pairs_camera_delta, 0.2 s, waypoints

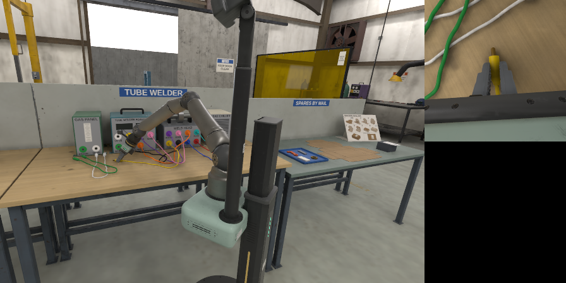R -553 107 1354, -61 75 23, 2 -28 96, 13. Base. Camera 530, 5 -96 -28

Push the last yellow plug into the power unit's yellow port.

position x=+2 y=-9 z=-3 rotation rx=+0.0 ry=+0.2 rz=+0.1 grip=-13
